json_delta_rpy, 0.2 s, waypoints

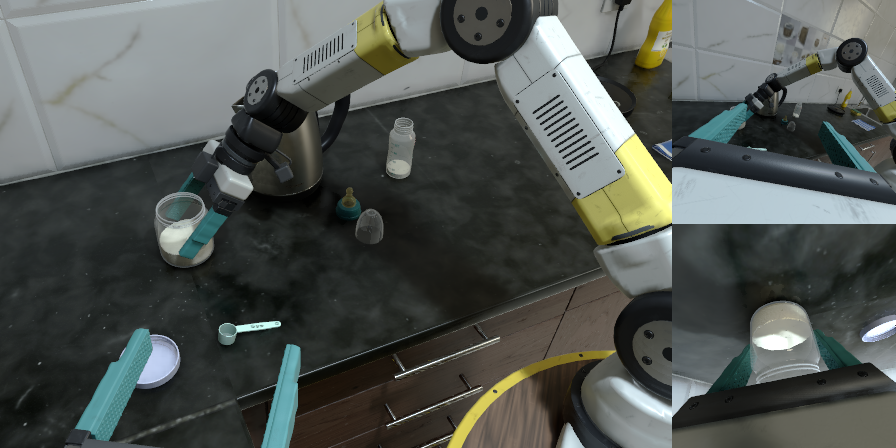R 770 -225 48, 46 45 -77, -70 71 0, 86. L 485 124 313, 24 -96 -12, -97 -24 2, 110. Camera 309 355 712, 24 -70 -67, -93 -35 3

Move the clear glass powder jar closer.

{"right": {"position": {"x": -0.2, "y": 0.0, "z": 5.0}, "grip": 0.71}, "left": {"position": {"x": -0.1, "y": 0.0, "z": 0.0}, "rotation": {"roll": 0.0, "pitch": -0.1, "yaw": 0.0}}}
